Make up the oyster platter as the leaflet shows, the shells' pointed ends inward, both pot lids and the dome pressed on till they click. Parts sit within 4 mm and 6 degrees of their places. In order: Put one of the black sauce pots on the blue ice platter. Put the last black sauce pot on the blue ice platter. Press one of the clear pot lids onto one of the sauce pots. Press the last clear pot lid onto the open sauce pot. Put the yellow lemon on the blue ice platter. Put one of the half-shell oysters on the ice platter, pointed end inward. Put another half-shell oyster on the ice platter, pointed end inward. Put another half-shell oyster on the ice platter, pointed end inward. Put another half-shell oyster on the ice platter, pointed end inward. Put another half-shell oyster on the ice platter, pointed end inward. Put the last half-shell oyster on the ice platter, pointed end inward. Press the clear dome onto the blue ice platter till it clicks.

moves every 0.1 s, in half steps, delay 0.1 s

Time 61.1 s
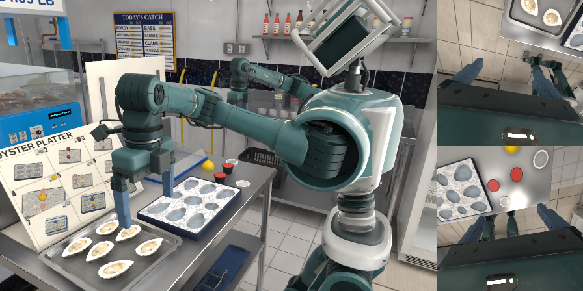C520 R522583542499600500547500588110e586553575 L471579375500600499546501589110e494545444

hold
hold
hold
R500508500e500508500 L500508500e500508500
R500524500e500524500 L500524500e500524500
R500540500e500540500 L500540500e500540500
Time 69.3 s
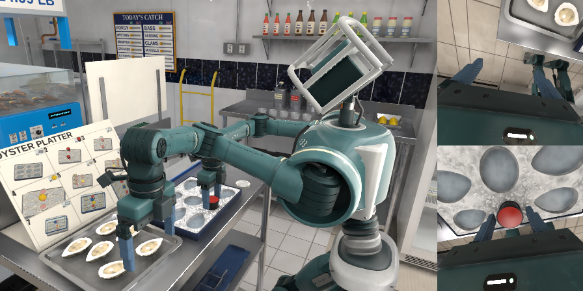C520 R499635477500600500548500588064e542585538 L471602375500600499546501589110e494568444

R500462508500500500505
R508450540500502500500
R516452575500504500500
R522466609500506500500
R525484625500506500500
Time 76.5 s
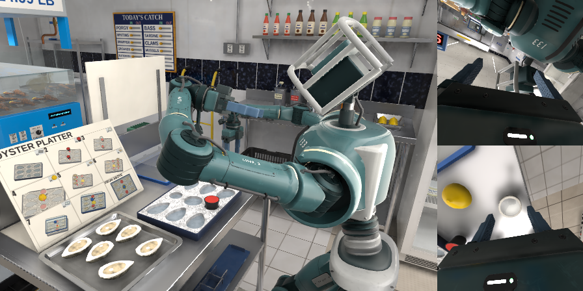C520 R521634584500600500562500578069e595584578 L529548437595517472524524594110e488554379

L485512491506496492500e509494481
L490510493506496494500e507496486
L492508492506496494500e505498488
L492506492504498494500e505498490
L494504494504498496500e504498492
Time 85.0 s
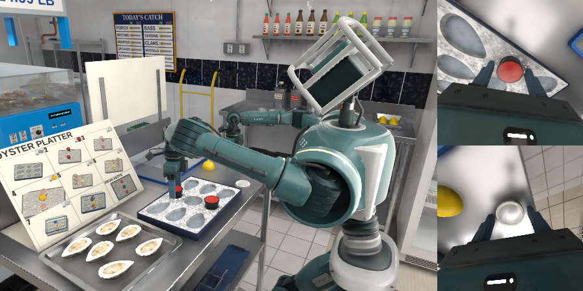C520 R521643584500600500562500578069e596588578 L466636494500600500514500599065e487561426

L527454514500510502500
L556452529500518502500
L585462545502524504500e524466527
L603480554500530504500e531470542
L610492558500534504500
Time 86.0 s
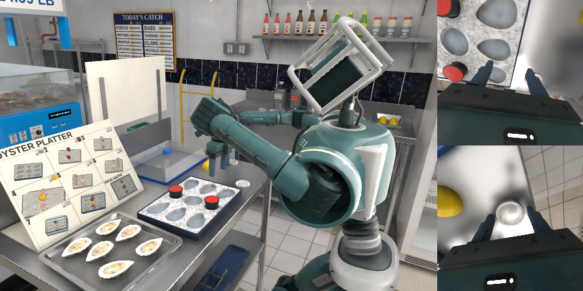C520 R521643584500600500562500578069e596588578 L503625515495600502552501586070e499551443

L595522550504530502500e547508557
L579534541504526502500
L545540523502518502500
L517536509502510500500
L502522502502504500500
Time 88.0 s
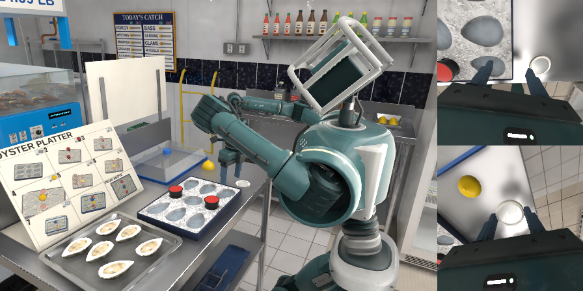C520 R521623580499600500562500578057e595581578 L515631511493600506568500573070e499549440

R502466372e476484493 L417478389496480498500
R502488362e465486490 L415478389496480496500
R500498360 L417478389496480496500
R492502360 L415478389498480498500e491496384
R484502361 L415478391498482498500e499500388
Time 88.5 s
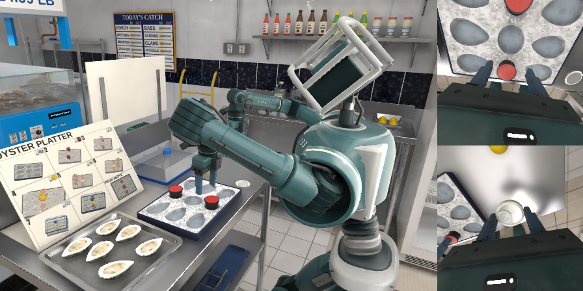C520 R521613543500600501562500578057e588576576 L491624478495600504552500585070e489545409

R474500361 L417478389498482498500e506508389
R464502364 L417478389498480498500e510514397
R454502368 L415478391498480498500e510528403
R446502371 L415478391496480496500e511540409
R442504373 L415478389498480496500e515536421
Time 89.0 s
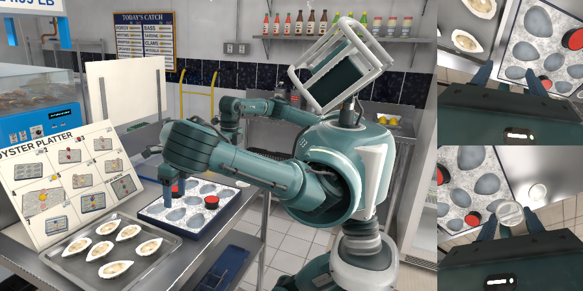C520 R512613507500600500562500578057e564574564 L469618449497600502536499593070e491548379

R443508375500500500500 L415478389498482498500e516538431
R447524389 L415478391498482498500e515538443
R457542408 L415480391498480498500e514526459
R473550448 L420480397498480498500
R489546481 L428480408498484498500
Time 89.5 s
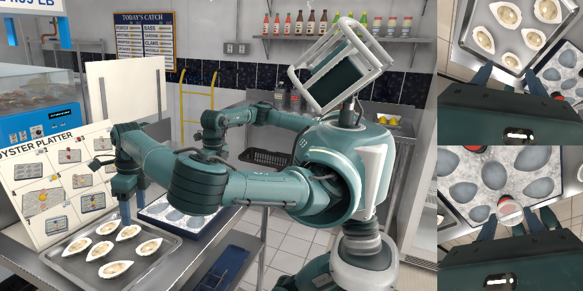C520 R499619478501600501562499578057e543573539 L447613419500600501519499598070e495558362

R498528500 L446484431498490500500
L463490454498494500500
L481494477
R500500500
hold
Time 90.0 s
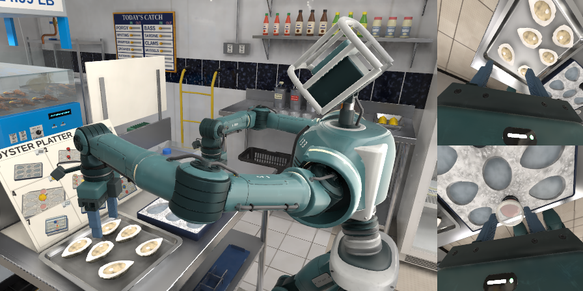C520 R498624477500600500562500578057e542577538 L437610405501600500512500599070e496560359

hold
R502510500
R504520500
R502532500
R500536500
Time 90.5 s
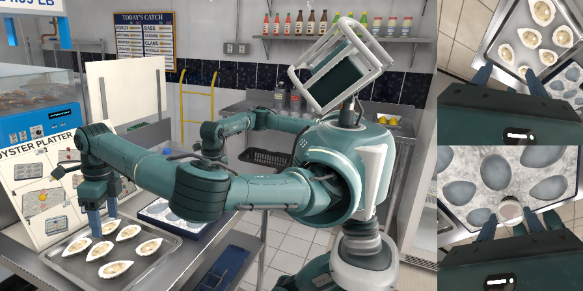C520 R499626477500600500562500578057e542578538 L437610405501600500512500599070e496560359

R500532500
R500520500
R500510500
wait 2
R500504500
R500502502500502500514
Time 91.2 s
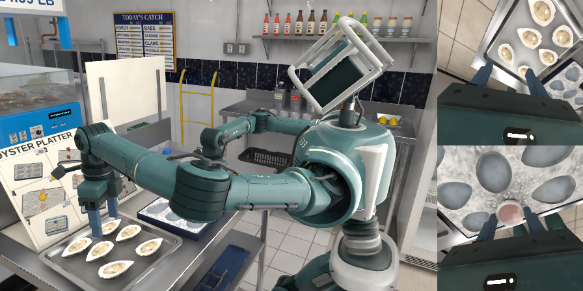C520 R499632477500600500562500578057e542581538 L437610405500600500512500599070e496560359

R500502500500502500513
R500502500500500500500
R500502500
hold
hold
hold
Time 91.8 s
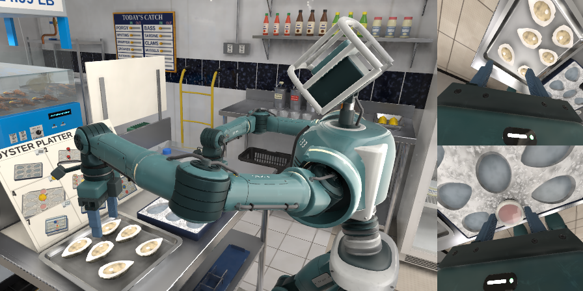C520 R499632477500600500563500578064e542581538 L437610405501600500512500599070e496560359

hold
R500496500 L502500504
R500484502 L507500518
R499470512 L512500537500504502500
R497466544500500500497 L522500569500508502500
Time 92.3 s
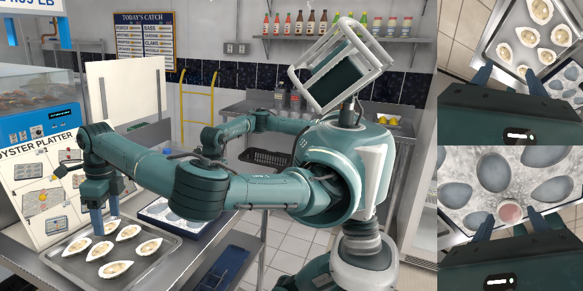C520 R499630478500600500562500578070e542580538 L438610408500600500512500599070e496560360

R495470580 L532500594500510502500e482480541
R494480611 L539500614500514502500e479474555
R493490623 L541502624500516502500e478474565
R494498629 L543502626500516502500e476478576
R492500629 L543502626502516502500e479480581
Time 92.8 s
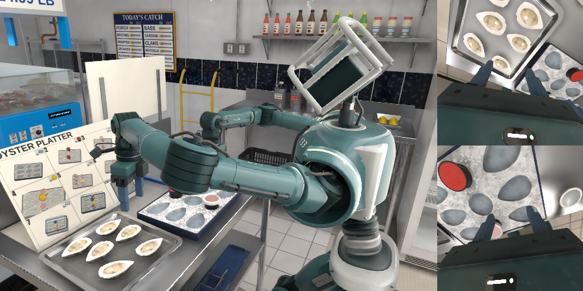C520 R497624503500600500562500578067e551577551 L447610436498600500524501597070e491555372

R494502629 L544500628502516502500e483484587
R494502629 L545500626502516502500e487486593
R492502631 L549500623502516502500e492488595
R492500629 L555500619502516502500e498490594
R492502629 L567500614502516502500e505490590
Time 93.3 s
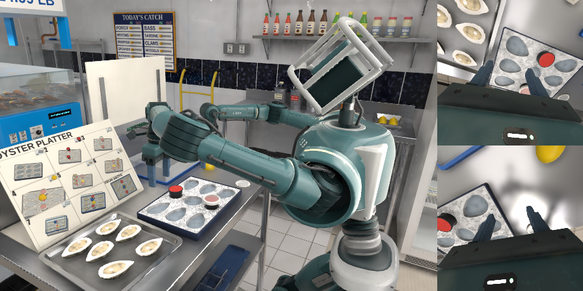C520 R495624537500600500562500578067e564578564 L459610469497600501538501593070e487550396

R493504627500500500500 L578502608502516502500
R493506617 L590500597502516504500
R494512601 L599500588502516504500
R496522566 L605500582502516502500e526486573
R498526534 L609502578502518500500e530486574
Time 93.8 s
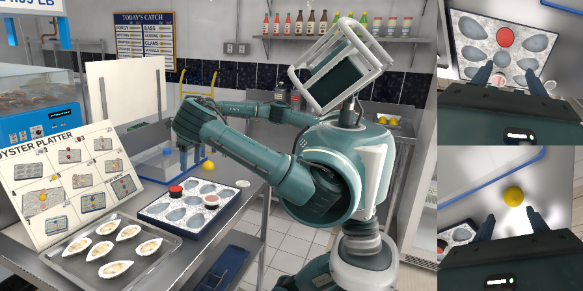C520 R493626568500600499563500578067e568579567 L482610496494600503551501586070e490548418

R499518510 L609502576502518502500
L609500576502516502500
L609502576502516502500
R500500500 L607510576502516502500
L600532572502516502500e555516579
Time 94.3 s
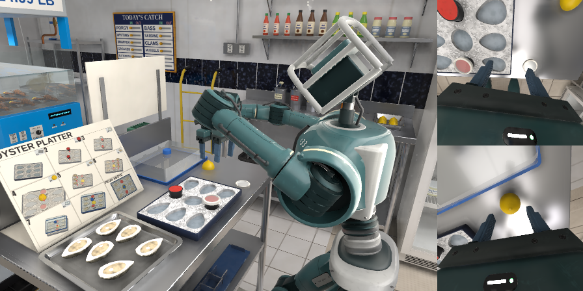C520 R493630570500600500562500578067e568580567 L512611517493600505564501577070e500546439

L590558563502516502500e550526573
L561584543502514500500e529540552
L529596522502512500500
L508582508502510500500
L502554502
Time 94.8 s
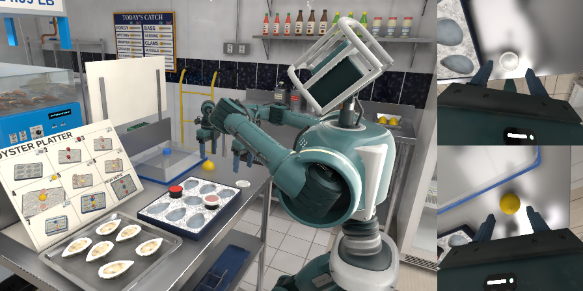C520 R493630570500600500562500578067e568580567 L528630529493600506573501568070e510554456

L500526500502502500500
hold
hold
hold
L500510498
L502520496
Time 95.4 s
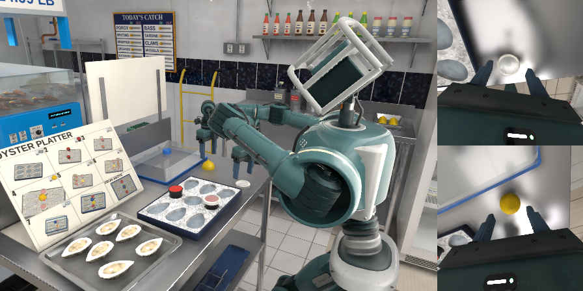C520 R493630570500600500562500578067e568580567 L528635529493599507574500567070e509558457

L502532494
L504540492
L502534496
L500522498
L500510500
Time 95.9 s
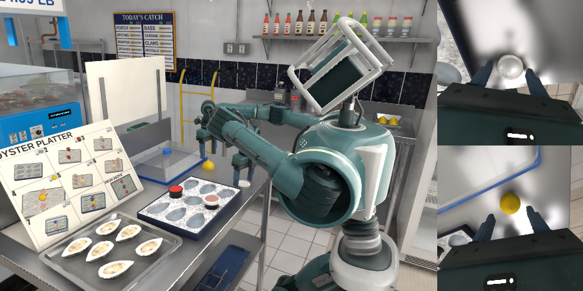C520 R493630570500600500562500578067e568580567 L529643528493599507574501567070e508562458

hold
hold
hold
L500500500502500500482
hold
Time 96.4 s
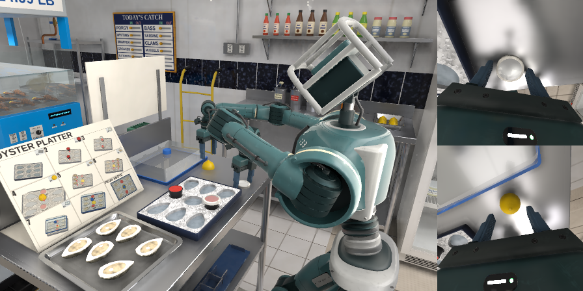C520 R493630570500600500562500578067e568580567 L529644528493599507574500567070e508562458

L498500500500500500500
hold
L500492500
L502476500500500500494
L494452496
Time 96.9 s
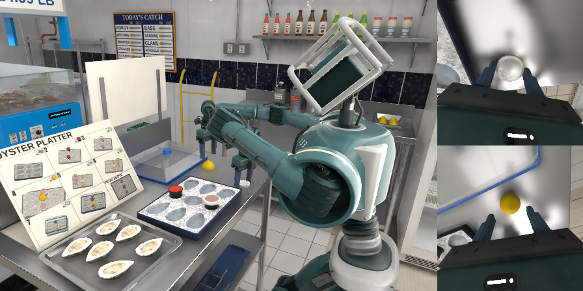C520 R493630570500600500562500578067e568580567 L529643528493599508574500567057e508562458

L479430489
L452426475e477456457
L421438459
L399458450
L389476444
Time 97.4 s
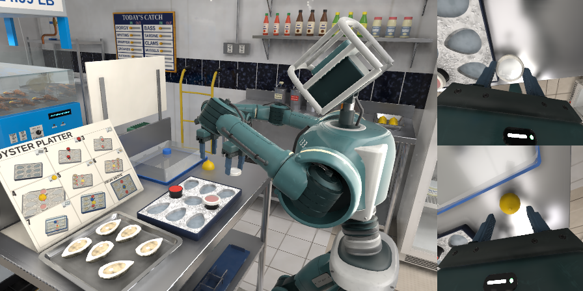C520 R493630570500600500562500578067e568580567 L516626521493599509574500567057e503553449

L386488443
L386492441
L384492441e466502434
L384492441
L393492446
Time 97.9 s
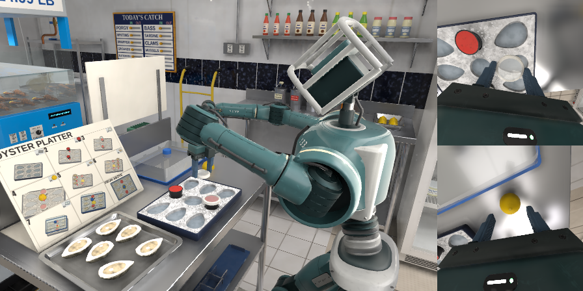C520 R493629570500600500562500578067e568580567 L486623505493599508574500567057e491553429

L401498450
L424506460
L455516477
L479516489
L492508496
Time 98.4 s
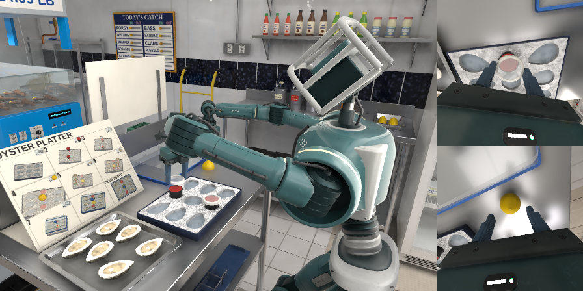C520 R493630570500600500562500578067e568580567 L466625495493599508574500567057e486557418

L498502500
hold
hold
hold
R500514500 L502510498
R500528500 L502520498
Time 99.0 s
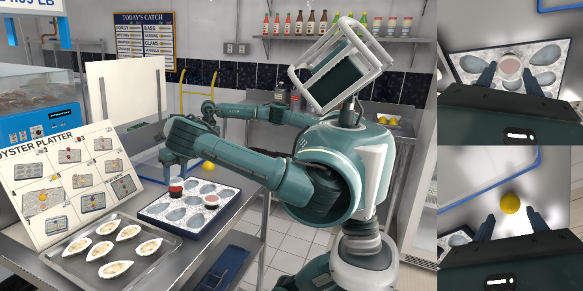C520 R493630570500600500562500578067e568580567 L466625495493599508574500567057e485558418

R502546500 L500532498
R502556498 L500536500
R500550498 L502532500
R500532500 L502520500
R500514500 L500510500
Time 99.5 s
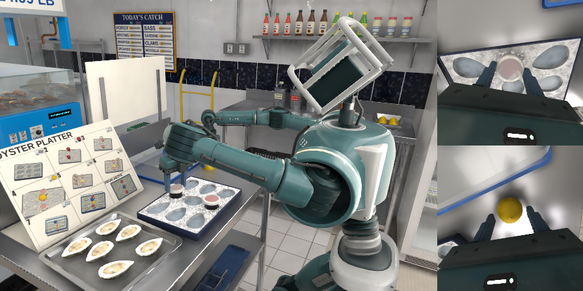C520 R493641570500600500562500578067e568585567 L466633494493599508574500567057e484561418

L500508500
L500508500500500498500
hold
hold
L500506500e502496502
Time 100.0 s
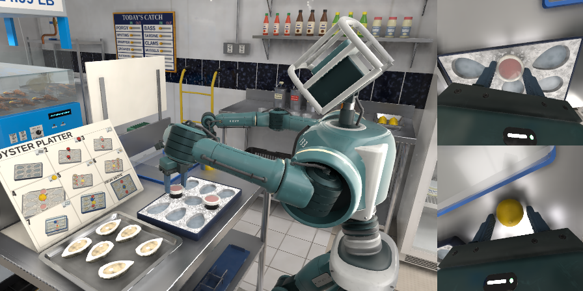C520 R493643570500600500562500578067e568586567 L466633494493599508574500567057e484561418

R498500500500500500481 L500502500500500500514
hold
R500500500
hold
hold
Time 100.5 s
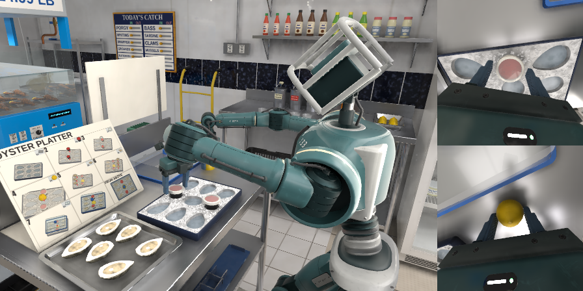C520 R493643570500600500562500578055e568586567 L466633494493599508574500567071e485561419

hold
R500498500 L500496498
R500484500 L500484496
R500462500 L497470488500496498492
R500432498 L487466455498484498500
R501408490 L475472419498470498500
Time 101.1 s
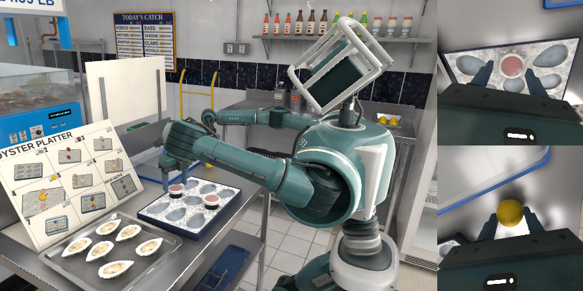C520 R493637570500600500562500578055e568585567 L465629492493599508573500569064e485559417

R504396464 L465482390498456498500
R508402435 L463492378498448496500e502482404
R514430405 L465498374498444496500
R517460385 L465500374498444496500
R515484375 L462500372498444496500
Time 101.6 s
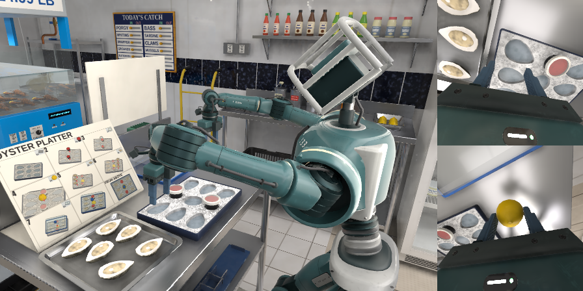C520 R495615557500600500562500578055e569574567 L457625465493600504541499591063e485555394

R508496371 L462500372498444494500
R498502370e456492467 L463500374498444494500
R486502371e447488455 L463500376498444496500e523528418
R473500373 L463502374500444496500e525538420
R463500374 L463504376500446496500e528538428
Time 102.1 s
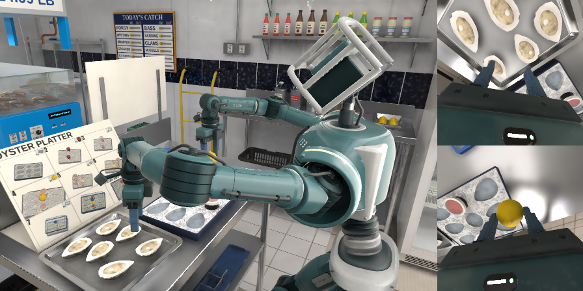C520 R496614523500600500563500578055e560572560 L448625432496600500490500600063e490559369

R455504376 L467508386500450496500
R451510385 L472514401500456496500
R454528401 L480522433500468498500
R463544422 L490526467500482498500
R479550457 L497516490
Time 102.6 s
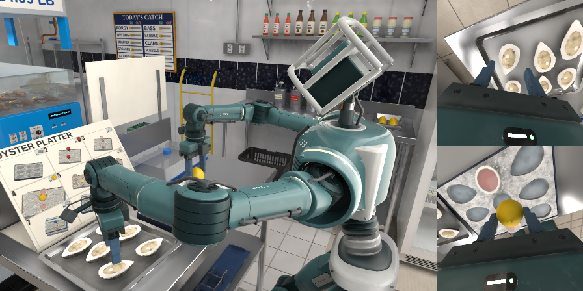C520 R485616492501600500562500578055e543572538 L440629404500600501450500587063e497567355

R493542486 L500504498
R500524500 L500500500498500502500
R500508502
L500500502500500500500
hold
R500502500
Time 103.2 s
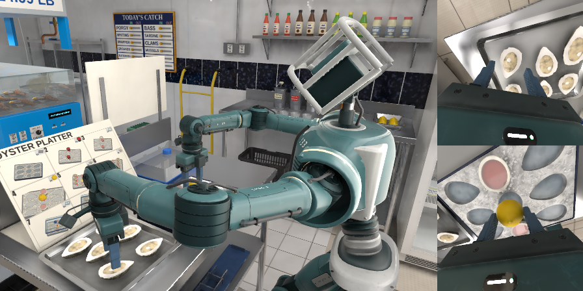C520 R482625486500600500562500578055e540576534 L440631403500600500447500585063e497568355

R500512500 L500508500
R500526500 L498520500
R500544502 L498534500
R500556502 L500542500
R502548500 L500536500
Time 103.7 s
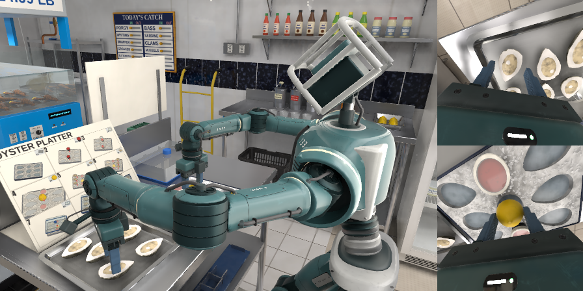C520 R482630486500600500562500578055e540579534 L440635403500600500447500585063e496569355

R502530500500500500515 L500524500
R500514500500500500512 L500510500
hold
hold
L500500500
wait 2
L500500500500500500484
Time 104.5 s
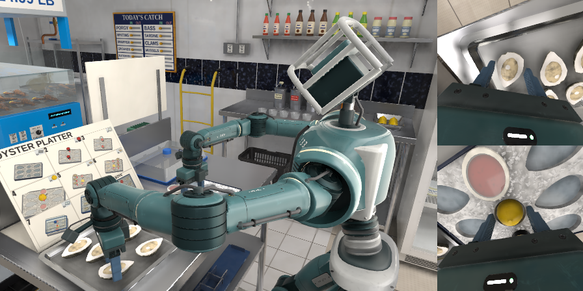C520 R482638486500600500562500578067e540583534 L440640403500600500447500585063e496571355

hold
hold
hold
R500490500 L500492500
R500474500 L500476500500500500494
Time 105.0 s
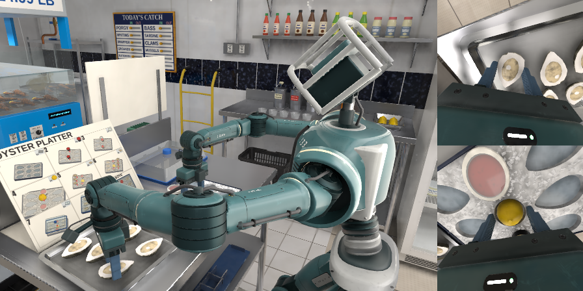C520 R482638486500600500562500578067e540583534 L440640403500600500447500585052e496571355

R506450508 L500450502500496500500
R517426523500498500500 L502424506500488500500
R535420548 L512412527500480500500
R555436577500498500500 L525414559500474500500
R570456598500496498500 L539436588500470500500
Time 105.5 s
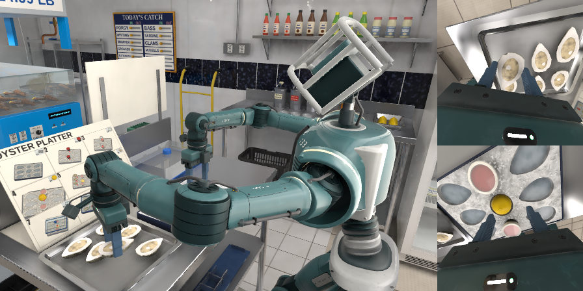C520 R487622493500600500561500579067e543575540 L441624407500600500438500579052e497567355

R578472606 L548466605500470500500
R580482605500498498500 L556488609500470500500e479466551
R580484607500498500500 L566498604500468498500
R580484607500496500500 L580498595500468500500
R580484607 L591500585500468500500
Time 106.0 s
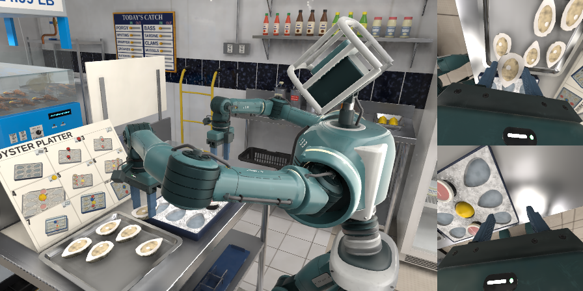C520 R508615521499600500559501580067e565573564 L456617434500600500419500558052e492559367

R580484607502496498500 L601502574502468500500
R580484607 L608506566502468500500e496474536
R578484602500498498500 L601518554500470500500e494476538
R572486596500498498500 L581538541500472498500e490490541
R557488577 L554550527502478498500e490502531
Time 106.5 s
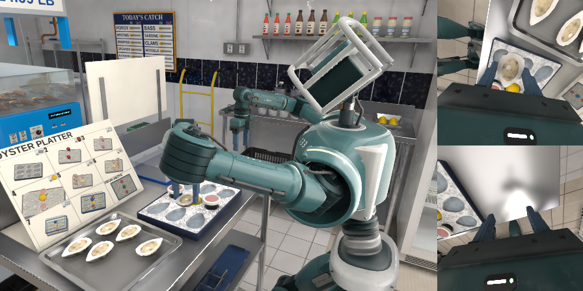C520 R529610549500600500557500582067e593575578 L482619452499600500406499533052e489553377

R539492554500498498500 L523548511502486498500
R522496531 L504530502
L498514500500498500500
R502500502
R500500500 L500500500
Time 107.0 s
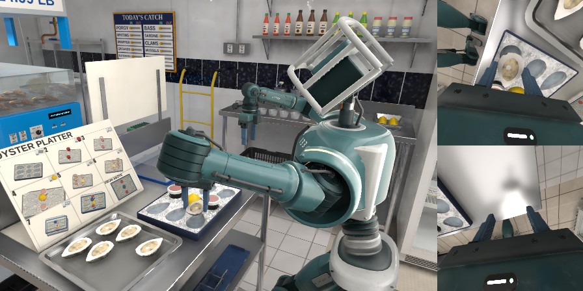C520 R536609559500600500556500583067e605575580 L487628454500600500403500525052e487554382

hold
L500504500
L500512500500498500500
L502526498
L502538498
L500538500
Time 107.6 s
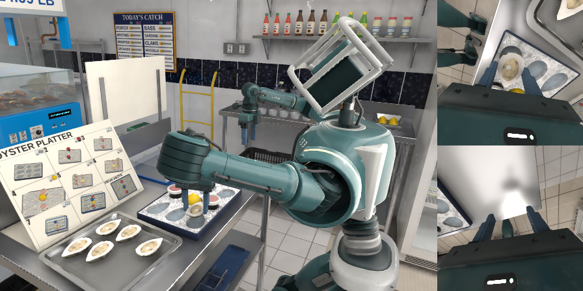C520 R536609560501600500556500583067e605575580 L487631454500600500403500524052e487555382

L500528500
L500516500500498500514
L500506500500500500511
hold
hold
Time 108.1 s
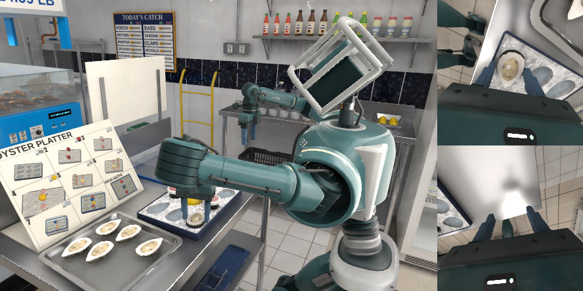C520 R536609559501600500556500583067e605575580 L487637454500600500403500523064e486558383

hold
hold
L500486500
L498470496
L483454481500506500500
L464450462500514500500e519488453
